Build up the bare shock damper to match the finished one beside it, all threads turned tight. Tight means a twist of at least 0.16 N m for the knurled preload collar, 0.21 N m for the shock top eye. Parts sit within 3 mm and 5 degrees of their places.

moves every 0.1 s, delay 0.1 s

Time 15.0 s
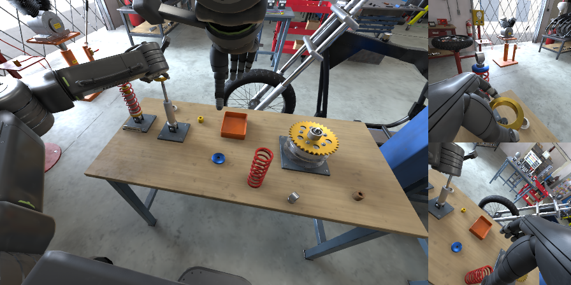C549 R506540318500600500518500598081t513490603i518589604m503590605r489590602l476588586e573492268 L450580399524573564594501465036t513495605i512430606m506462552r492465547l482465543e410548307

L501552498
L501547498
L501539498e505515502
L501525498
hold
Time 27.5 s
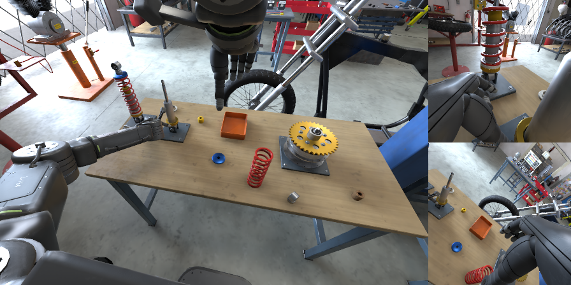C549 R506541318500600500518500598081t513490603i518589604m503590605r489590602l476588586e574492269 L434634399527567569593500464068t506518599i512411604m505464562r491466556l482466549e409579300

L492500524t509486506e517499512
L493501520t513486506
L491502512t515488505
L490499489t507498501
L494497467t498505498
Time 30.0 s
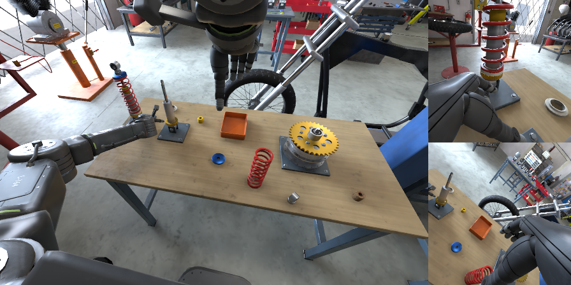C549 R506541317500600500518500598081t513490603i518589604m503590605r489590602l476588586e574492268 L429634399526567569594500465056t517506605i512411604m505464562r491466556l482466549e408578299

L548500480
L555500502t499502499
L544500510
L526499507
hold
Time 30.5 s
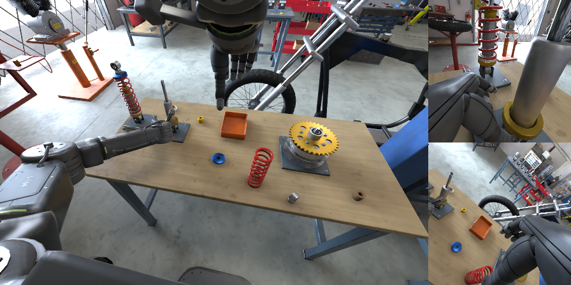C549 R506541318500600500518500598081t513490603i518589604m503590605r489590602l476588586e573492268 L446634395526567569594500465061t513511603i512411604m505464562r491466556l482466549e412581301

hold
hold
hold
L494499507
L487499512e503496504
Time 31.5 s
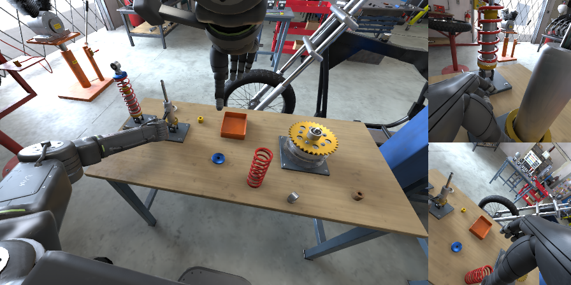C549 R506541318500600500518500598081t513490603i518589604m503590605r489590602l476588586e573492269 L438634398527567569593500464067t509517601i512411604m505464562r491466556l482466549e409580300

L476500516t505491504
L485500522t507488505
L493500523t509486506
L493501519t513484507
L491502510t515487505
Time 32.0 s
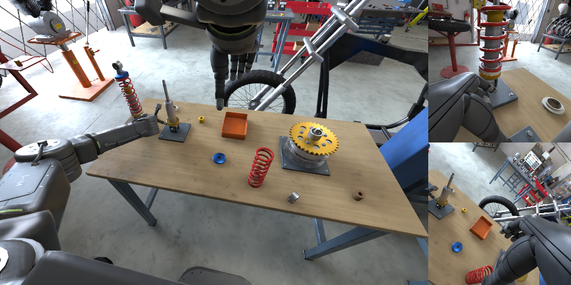C549 R506541318500600500518500598081t513490603i518589604m503590605r489590602l476588586e575492270 L431634405528567569593499463057t511507604i512411604m505464562r491466556l482466549e412579302

L491500488t508497501e487496492
L496498466t498505499e474494484
L514497455t495508498e477496485
L533498459e491502492
L549499481e513507506
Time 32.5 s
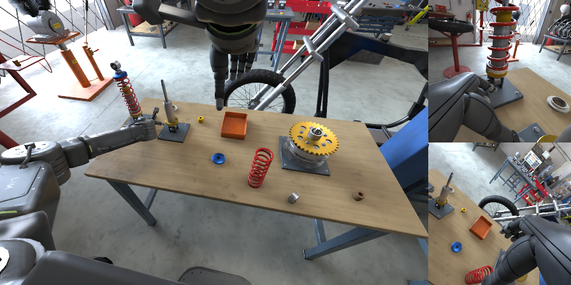C549 R506541317500600500518500598081t513490603i518589604m503590605r489590602l476588586e574492269 L431634396526567570594500465058t514508604i512411604m505464562r491466556l482466549e406578298

L554500504e531510517
L536501518e531507518
L511500520
L490499510
L480498499
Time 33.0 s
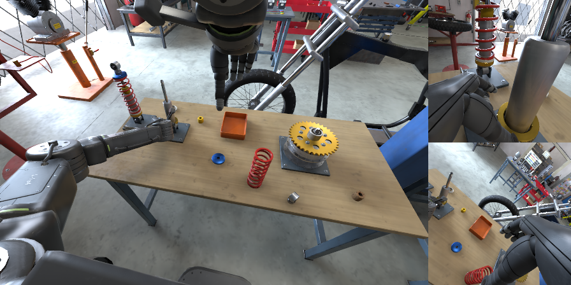C549 R506541318500600500518500598081t513490603i518589604m503590605r489590602l476588586e573492268 L444635398526567569594500465064t512514602i512411604m505464562r491466556l482466549e413580301

L475498496
L473499499t502493503
L473499507t503490504
L477499515t505488505
L484499521t507485506
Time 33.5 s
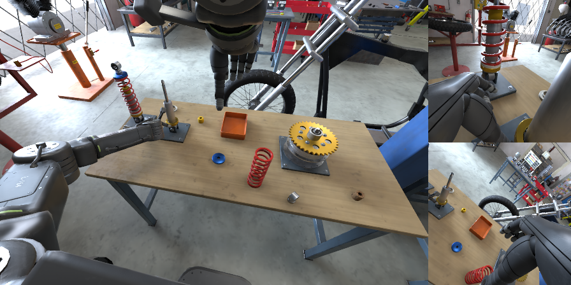C549 R506541318500600500518500598081t513490603i518589604m503590605r489590602l476588586e574492269 L434634399527567569593500464068t506518600i512411604m505464562r491466556l482466549e409579300

L492500524t510485506
L492501519t514483507
L491502510t515488504
L490499486t505499500e486496493
L496497465t497507498e474494484
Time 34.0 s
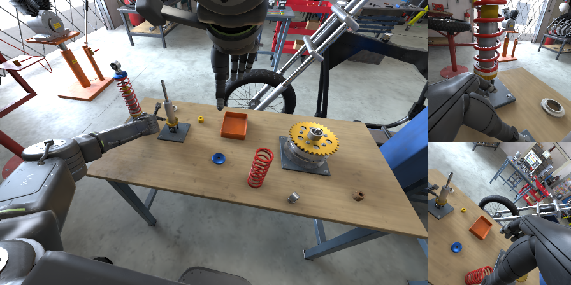C549 R506541318500600500518501598081t513490603i518589604m503590605r489590602l476588586e574492268 L429635404526567569594500465051t518501606i512411604m505464562r491466556l482466549e411579300

L513497455t495509497e477496485
L533499460t495507498
L549500482
L554500504
L536500518
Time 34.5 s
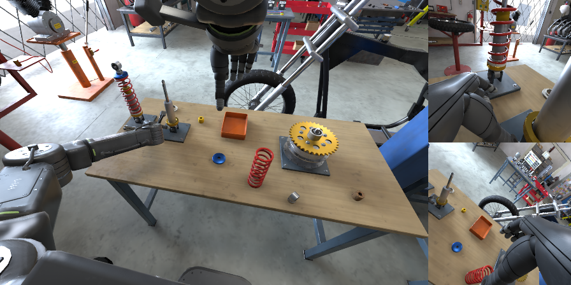C549 R506541318500600500518500598081t513490603i518589604m503590605r489590602l476588586e574492269 L439635393526567570594500465060t512510603i512411604m505464562r491466556l482466549e407579298

L511499520
L490499510
L480498499e491495497
L475498495t502496501e486494494
L473498499t503493503e488494495
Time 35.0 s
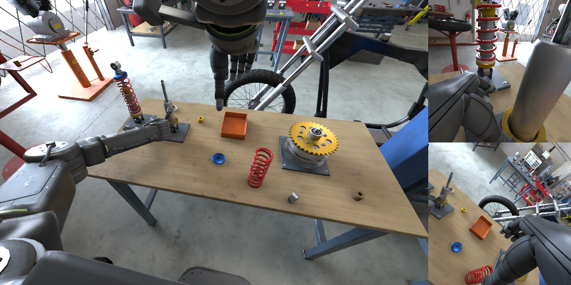C549 R506541318500600500518500598081t513490603i518589604m503590605r489590602l476588586e573492269 L441635398526567569594500465067t510517601i512411604m505464562r491466556l482466549e412581301

L473499507t504491504e494496498
L477500516t506490504
L484500522t508487505
L492500524t511486506
L493501519t514485506
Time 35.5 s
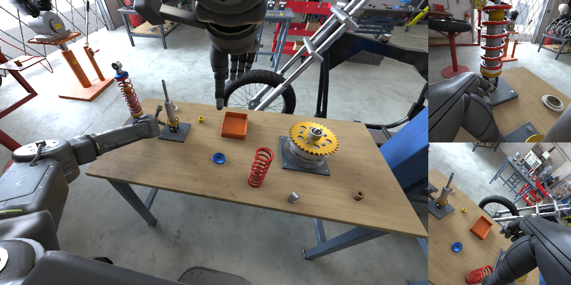C548 R506541318500600500518500598081t513490603i518589604m503590605r489590602l476588586e574492270 L431634403527567569593499464061t506511602i512411604m505464562r491466556l482466549e411579302

L491501509t514490504
L490499486t504499500
L495497465t497506498
L513497456t495508498e477497484
L533498460t496506498e491500493
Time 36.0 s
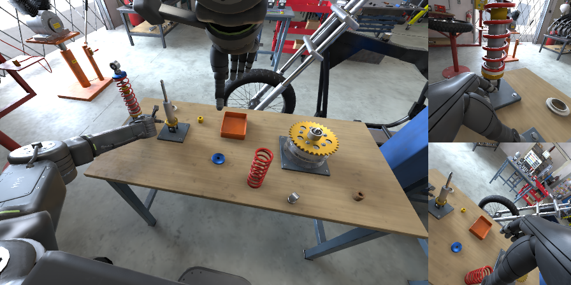C549 R506541317500600500518500598081t513490603i518589604m503590605r489590602l476588586e574492268 L429634397526567570594500465058t515508604i512411604m505464562r491466556l482466549e406579297

L550500482e514505508
L555501503
L542500511
L523499507
hold
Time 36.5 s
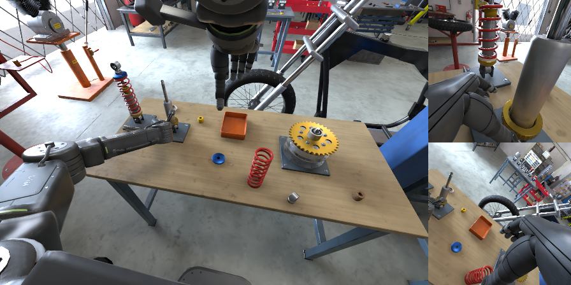C549 R506541318500600500518500598081t513490603i518589604m503590605r489590602l476588586e573492268 L445635395526567569594500465060t513510603i512411604m505464562r491466556l482466549e412581300

L502498498
hold
hold
hold
L495499506
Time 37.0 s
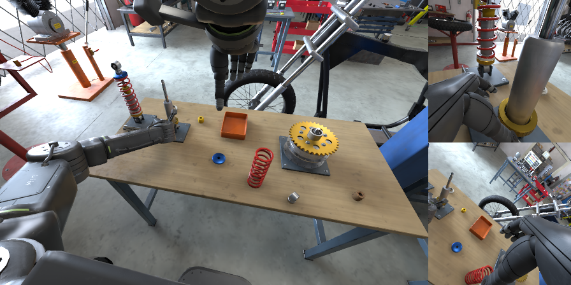C549 R506541318500600500518500598081t513490603i518589604m503590605r489590602l476588586e574492269 L447635396526567569594500465060t513510603i512411604m505464562r491466556l482466549e413581301

L488499511
L483499508
L480499499
L476499496
L473499498t501494503
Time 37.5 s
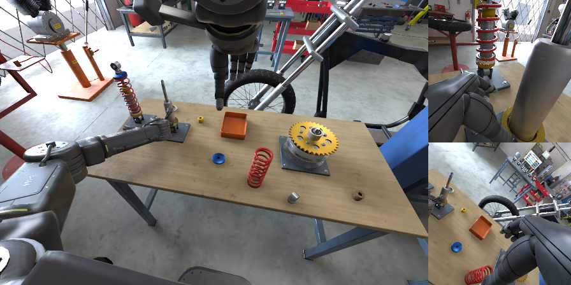C549 R506541318500600500518500598081t513490603i518589604m503590605r489590602l476588586e573492269 L441635398526567569594500465066t512516601i512411604m505464562r491466556l482466549e412581301

L474499506t501491504
L476499512501499500500t503488505
L479500506501495500500t506487505e500497501
L483500495500491500500t508486505
L498501478500488500500t510488504
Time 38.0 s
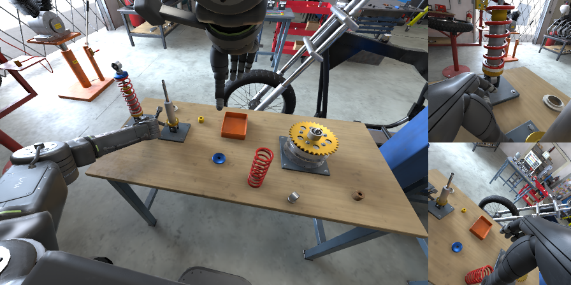C549 R506541318500600500518500598081t513490603i518589604m503590605r489590602l476588586e574492269 L431635399524567570595500468058t511508604i512411604m505464562r491466556l482466549e409579299

L515499466500487500500t503498501
L533498467500486500500t499505499
L544498478500486500500
L547499500500486500500t498504499e545512522
L543500517499487501500e555509525
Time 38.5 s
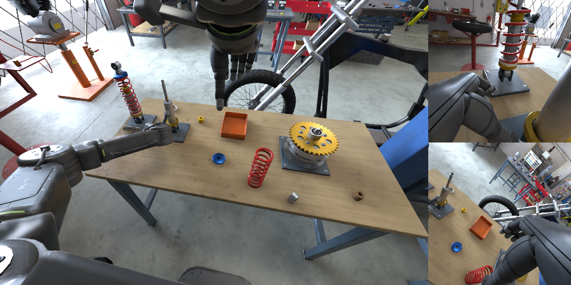C549 R506541318500600500518500598081t513490603i518589604m503590605r489590602l476588586e574492269 L442635390511567574599499486059t513509604i512411604m505464562r491466556l482466549e414583301

L533498525495491501500e553502525
L523497523491495501500e544497520
L513495515
hold
L502498501
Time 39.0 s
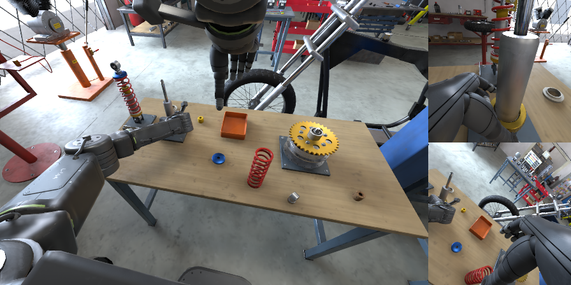C549 R506541317500600500518500598081t513490603i518589604m503590605r489590602l476588586e573492268 L450634398504573569600500494060t513510603i512411604m505464562r491466556l482466549e429582308

hold
hold
hold
Lt500494501i500505501l501501501
hold
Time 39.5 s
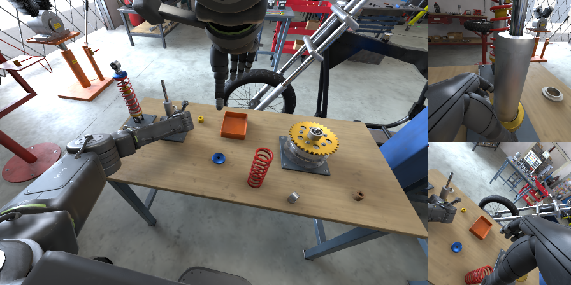C549 R506541318500600500518500598081t513490603i518589604m503590605r489590602l476588586e574492268 L450634398504573569600500494059t513510603i512412604m505464562r491466556l482467549e430582308

Li500505501
Li500503500
Li500500499
Li500499499
Lt500499500i500497499
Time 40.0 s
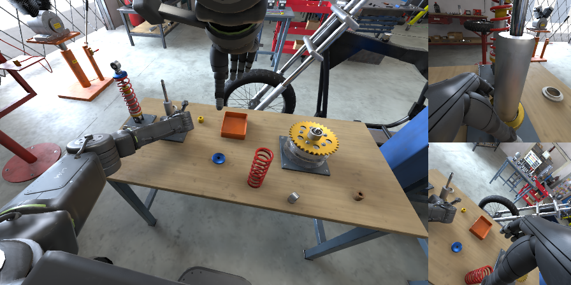C549 R506541318500600500518500598081t513490603i518589604m503590605r489590602l476588586e574492268 L450634398504573569600500494048t513504605i513422607m505464562r491466556l482467550e430582308

Lt500498499i500497498
Lt500496500i500496499
Lt500496500i500492498
Lt500495500
hold
Lt500496500
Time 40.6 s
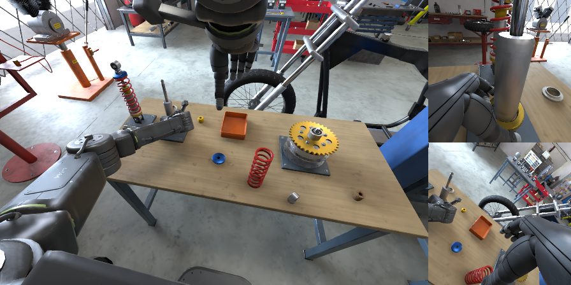C549 R506541318500600500518500598081t513490603i518589604m503590605r489590602l476588586e574492268 L450634398504573569600500494045t513498605i513417606m505464562r491466556l482467550e429582308

Lt500496500
hold
Lt500497500
Lt499500500
Lt500497500i500504501r500500499
Lt500490500i500511502m500500498r500500498l500500498
Lt501482498i501518502m500500497r500500497
Lt501482498i501515501l501500498
Lt501481498m500500497r500500498l501500498
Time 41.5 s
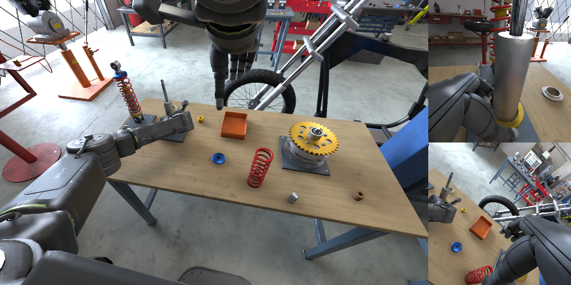C549 R506541318500600500518500598081t513490603i518589604m503590605r489590602l476588586e573492268 L450634398504573569600500494035t513492605i513425607m505464561r492466554l482467549e429582308

L500499499499502501500m500500497r500500498
L499499499499506501500r500500498l500500498
L499499500499511501500m500500497r500500498l500500498
L498499500500516500500
L498499500500519500500t501480497i500509500m500500498r500500498l500499498
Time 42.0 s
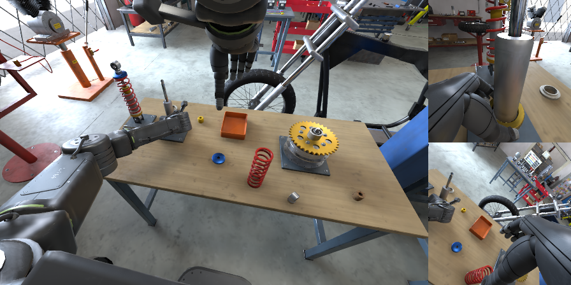C549 R506541318500600500518500598081t513490603i518589604m503590605r489590602l476588586e573492268 L450634399510573567599501484035t513493605i513427608m505463555r492467551l482467545e426582307

L498499500500521500500m500500498r500500498
L498499499500519500500
L498499499500515500500
L499499499500511499500m500499499r500499499l500499499
L499499500500509499500
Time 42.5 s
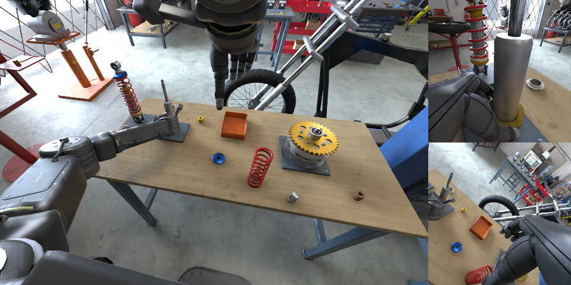C549 R506541318500600500518500598081t513490603i518589604m503590605r489590602l476588586e574492269 L450634399524574563593501463035t514493605i512428608m505463553r492467549l482466544e418581304

L499499500500508499500
L499499500500508500500t499480498r500499499
L499499500500508500500
L499499500500508500500e494494499
L499499500500508499500
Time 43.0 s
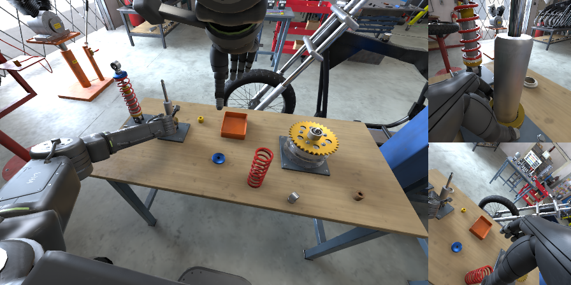C549 R506541318500600500518500598081t513490603i518589604m503590605r489590602l476588586e574492269 L450634399531574560588501452035t515493605i512428608m505462553r492465547l482465543e414580303

L499499500500508499500
L499499499500508499500t497480497r499499499
L499499499500508499500
L499499500499511500500
L498499500499515500500
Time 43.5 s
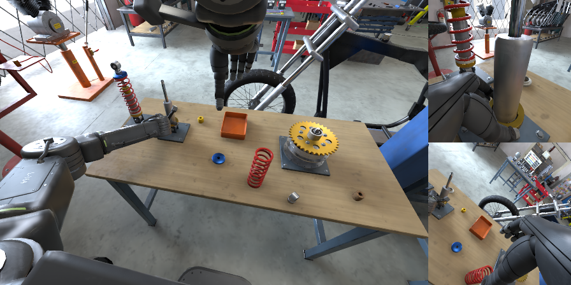C549 R506541318500600500518500598081t513490603i518589604m503590605r489590602l476588586e574492269 L450634399538573556582501443035t514493605i512428608m505462553r491464547l482465543e412578302

L498499501500519500500
L498500501500521499500
L498500501500520499500t496481497i502508500
L501499498500495500500e504502502
Lt493480497
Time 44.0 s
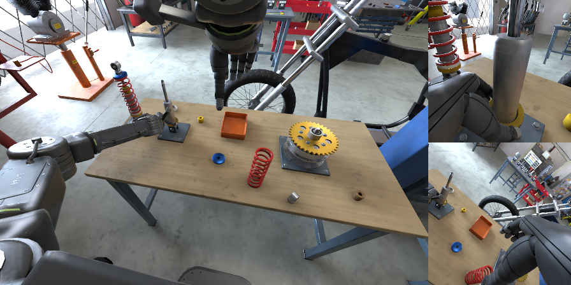C549 R506541318500600500518500598081t513490603i518589604m503590605r489590602l476588586e574492269 L450634399549573547568501427036t517494605i512428608m505462553r491464547l482465543e408577300

hold
hold
hold
L498499499500506500500
L497499499500512499500
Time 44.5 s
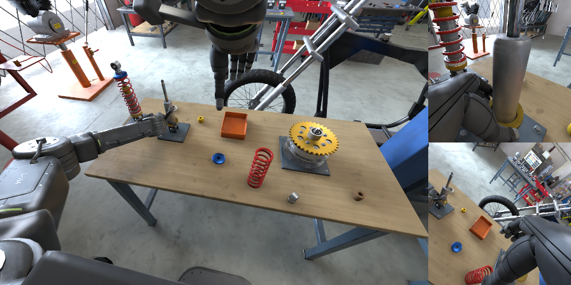C549 R506541318500600500518500598081t513490603i518589604m503590605r489590602l476588586e574492268 L450634399545573551575500434035t514493605i513427608m505462553r491464547l482465543e410577301

L497499500500515499500
L497499500501515500500
L498499500501512500500
L499499500
hold
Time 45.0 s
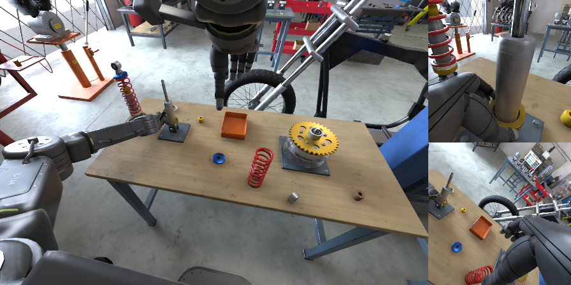C549 R506541318500600500518500598081t513490603i518589604m503590605r489590602l476588586e574492269 L449634399553573543563500422035t512493605i512428608m505462553r491464547l482465543e407576300

hold
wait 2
Rm500499500
Ri498500500m500487500r500493501l500499501
Ri497500500m500460488r500468497l501483506
Ri496500500m501453471r501447475l505456499
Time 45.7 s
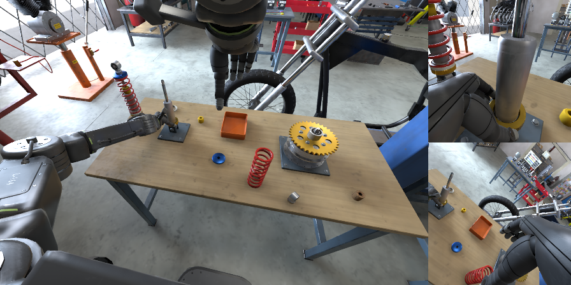C549 R506541318500600500518500598081t513490603i517589604m503586605r489589602l476588586e574492269 L449634399553573543563500422035t512493605i512428608m505462553r491464547l482465543e407576300

Ri497500500m502464460r502454458l506447476
Rm502484469r502477461l504464460
Ri499500500r501495479l502487468
Rm500499495r500500491l500500485 Lt497479497i502508500
Rr500500495l501500496
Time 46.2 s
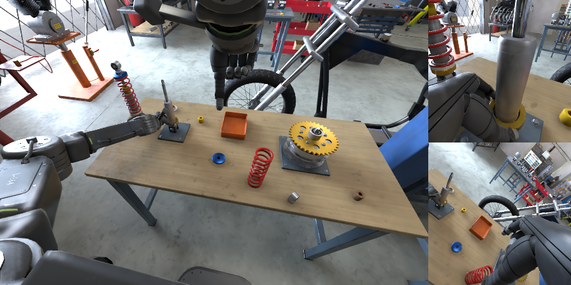C549 R506541318500600500518500598061t513490603i513589604m505536564r492533560l482532554e574492269 L449634399553573543563500422035t512493605i512428608m505462553r491464547l482465543e407576300

R502503500501500502500t500505501i500495501l500501497e502500499 Lt498489499i501504500
R503508503502501506500t500511501i500489501e506498495 L501498500t500501500i500499500
R505516507503502511500t500509502i500492502m500500499e515505499 Lt500499500
R508524511504502517500t500519502i500482502m500500498r500500498l500500498 L501498499t500499500i500499500
R510531514505503520500t500502500i500498500m501500500r500501500l500500499 L497493496
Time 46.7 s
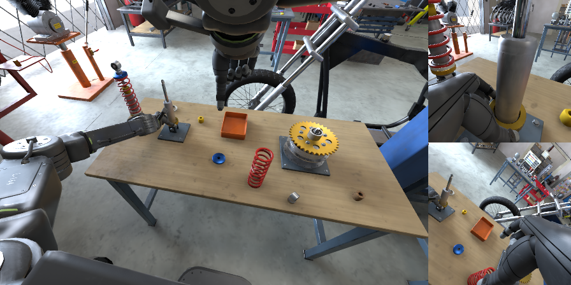C549 R507544319492600502520499598047t513499605i513580606m505537562r492534555l482533550e578493268 L449634399554573543562500422038t512496604i512428608m505462553r491464547l482465543e407575300

R511536515506503522500t500509500i500490500m500500499r500500499 L491485491t500496500i500491498m500501509r501502508l501502507
R510540516506503523500t500493499i500507499m500500501r500500501l500500501 L484476486t501491500i501496499m500501507r501502507l501502505
R510543517506503523500t500502500i500497500 L478468481t500505500i500493498m500501507r500501507l500501505
R511547520506503523500t500494499i500506499 L478459477t500508500i500497498m500500503l500500502e470473481
R513552523506503523500t500497499i500504499 L483449474i500496498
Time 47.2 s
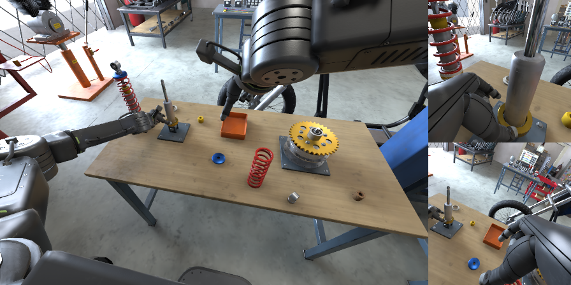C549 R509558326465593510523499597039t513504605i513574606m505537562r492534555l482533550e588502272 L445628395553573543562500422034t513491605i513425607m505464560r492466554l482467548e401572296

R514557525506503523500e529556519 L491441471i500497498r500500501l500500501
R514561527506503521500e527563519 L500435470i500497498
R514563526505503518500e520567518 L507433469i500497498
R513563526504502514500e516568515 L512432470i500497498
R511558523503502510500e511561511 L514433470i500496498
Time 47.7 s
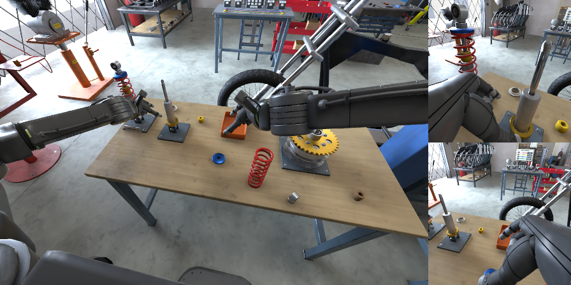C549 R513583339438576518528500596044t513501604i513578605m505537562r492534555l482533550e601530281 L441602383553573543563501422043t513500604i513425607m505464562r492466555l482467550e388558284

R509548519e505547508 L515433469i500496498
R506533512502501503500e502533505 L515433468i500496498
R503518506e500518503 L514432468i500497498
R502507502501501501500 L513433468i500497498
L513434468i500497498
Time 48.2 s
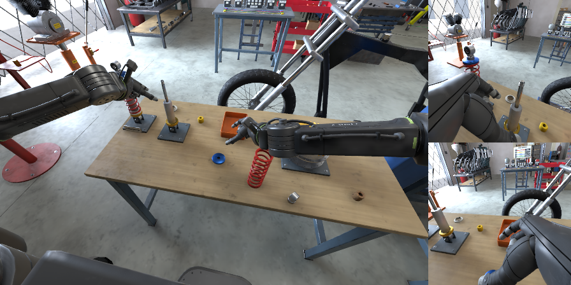C549 R515599345433571520529500596044t513501604i513578605m505537562r492534555l482533550e602544283 L447574371553573543562500422043t513500604i513425607m505464562r492466555l482467550e385551279

L511440470i500496498
L510450475i500496498
L507465482i500496498
Li500496498
R500499499 L502491495i500497498
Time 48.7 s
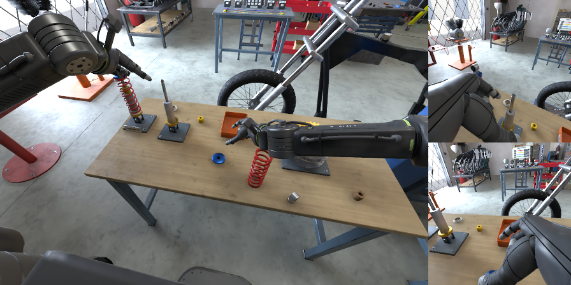C549 R515599346432571521529500596044t513501604i513578605m505537562r492534555l482533550e602544283 L451554361554573543562500422043t513500604i513425607m505464562r492466555l482467550e385547280

Li500497498
Li500497498
Li500496498
Li500496498
Li500496498
R501499498 Li500496498
R502498498 Li500496498
Li500497498
Li500497498
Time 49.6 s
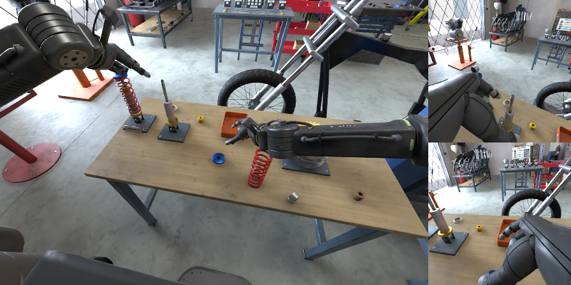C549 R515599345432571521529500596044t513501604i513578605m505537562r492534555l482533550e602544283 L451553361554573542562500421043t513500604i513425607m505464562r492466555l482467550e385546280

Li500497498
Li500496498
Li500496498
Li500496498
Li500496498 B502501501
Li500496498 B507504502
Li500497498 B515508505
Li500497498 B523513508
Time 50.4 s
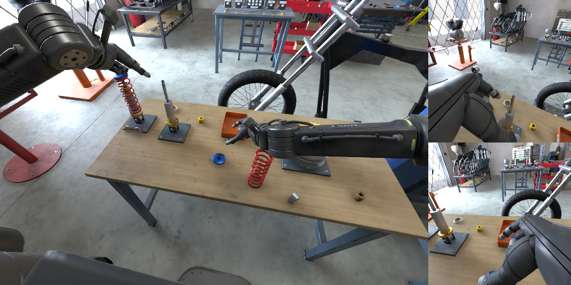C548 R516599346432571521529500596044t513501604i513578605m505537562r492534555l482533550e601544286 L451552361554573543562500422043t513500604i513425607m505464562r492466555l482467550e384547282

Li500497498 B531517510
Li500496498 B537521512
Li500496498 B543524514
Li500496498 B548527516
Li500496498 B552529517
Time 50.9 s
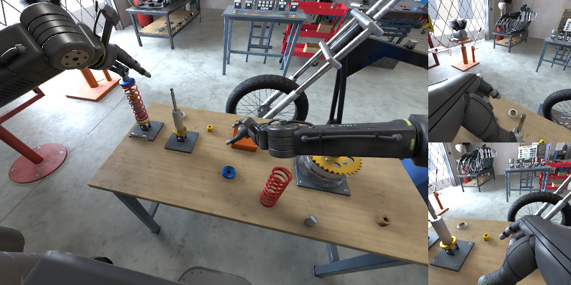C549 R516599346432571521529500596044t513501604i513578605m505537562r492534555l482533550e601544287 L451553361554573542562500422043t513500604i513425607m505464562r492466555l482467550e383546282

Li500497498 B555530518
Li500497498 B556531519
Li500497498 B557532519
Li500496498 B556532519
Li500496498 B554530518
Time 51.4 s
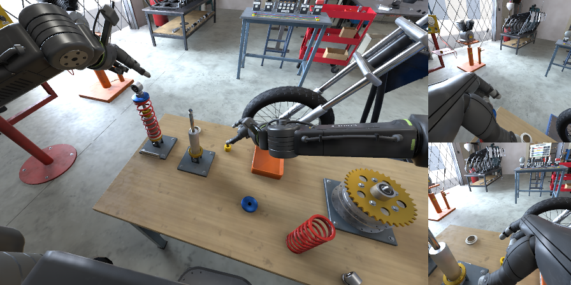C549 R516599345432571521529500596044t513501604i513578605m505537562r492534555l482533550e602543283 L451553361554573542562500422043t513500604i513425607m505464562r492466555l482467550e385546279

Li500496498 B551528517
Li500496498 B547526516
Li500496498 B542524514
Li500497498 B536520512
Li500497498 B529516510
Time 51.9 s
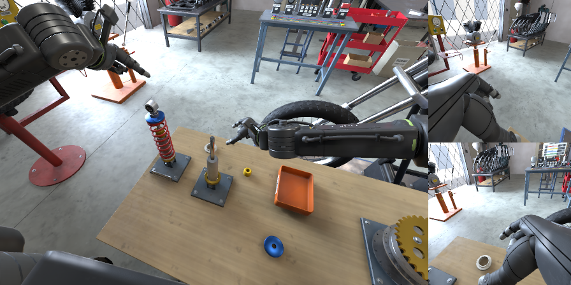C549 R516599345432571521529500596044t513501604i513578605m505537562r492534555l482533550e602543284 L451553361554573542562500421043t513500604i513425607m505464562r492466555l482467550e384546280

Li500497498 B521512507
Li500496498 B513507504
Li500496498 B506503502
Li500496498
Li500496498
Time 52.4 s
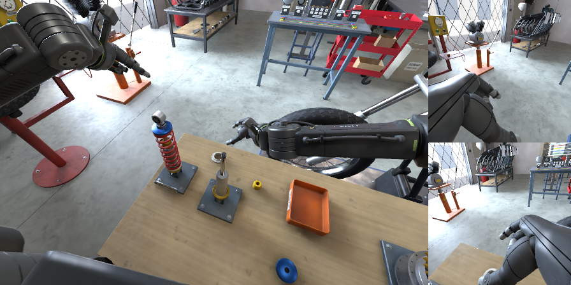C549 R516599345433571521529500596044t513501604i513578605m505537562r492534555l482533550e603543282 L451553360554573542562500421043t513500604i513425607m505464562r492466555l482467550e385546279

Li500496498
Li500497498
Li500497498
Li500497498
Li500496498
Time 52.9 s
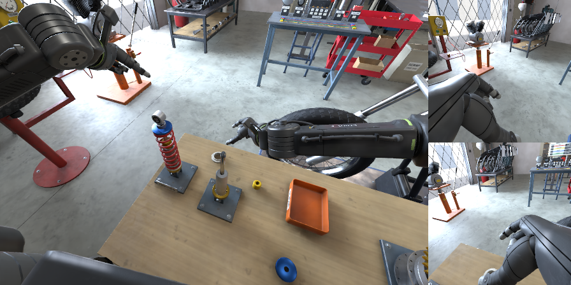C549 R516599345433571521529500596044t513501604i513578605m505537562r492534555l482533550e602543283 L451553361554573542562500421043t513500604i513425607m505464562r492466555l482467550e385546279

Li500496498
Li500496498
Li500496498
Li500497498
Li500497498
Li500497498
Li500496498
Li500496498
R501500499 Li500496498
R502508501 Li500496498
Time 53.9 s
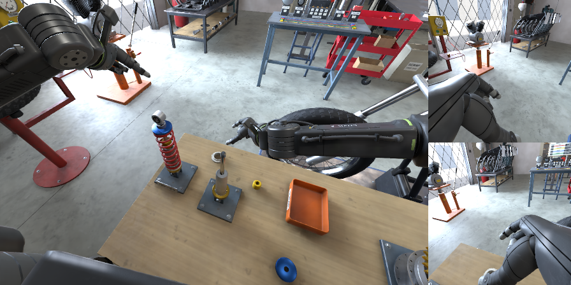C549 R516599345432571521529500596044t513501604i513578605m505537562r492534555l482533550e602544283 L451553361554573542562500421043t513500604i513425607m505464562r492466555l482467550e385546280

R504519504 Li500496498
R508534509 Li500497498
R512546513e497533503 Li500497498
R514555515e495538503 Li500497498
R515559516e493542502 Li500496498
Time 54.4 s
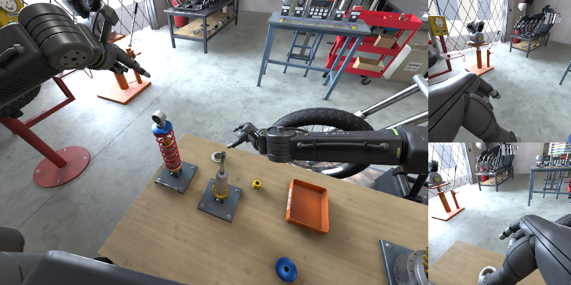C549 R517608348432571521529500596044t513501604i513578605m505537562r492534555l482533550e602551284 L451553361554573542562500421043t513500604i513425607m505464562r492466555l482467550e385546280

R512560516e491545501 Li500496498
R507560515500500500500e486545502 Li500496498
R498550512e483539503 Li500496498
R491538509e481532504 Li500496498
R490523505e485522503 Li500497498
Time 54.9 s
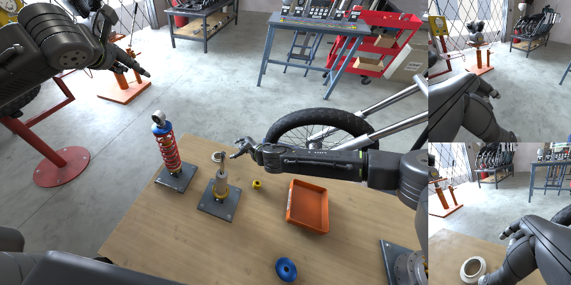C549 R520634355432571520528501596044t513501604i513578605m505537562r492534555l482533550e596570285 L451552361554573542562500422043t513500604i513425607m505464562r492466555l482467550e385546280

Re491511502 Li500497498
R498504500501500500500 Li500497498
Li500496498
Li500496498
Li500496498
